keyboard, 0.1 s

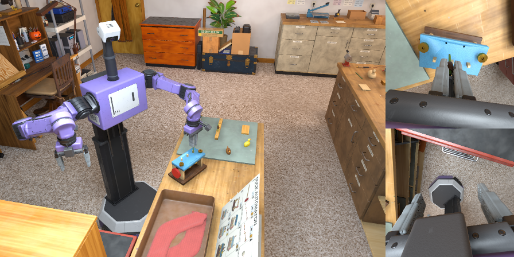R -499 797 916, 0 100 0, -97 0 -25, 94. L -5 911 1213, -1 100 1, -68 0 -73, 11. Base. Camera 1130, 0 56 83, 100 1 0

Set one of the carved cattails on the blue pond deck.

L> a4 f1 s7 x11
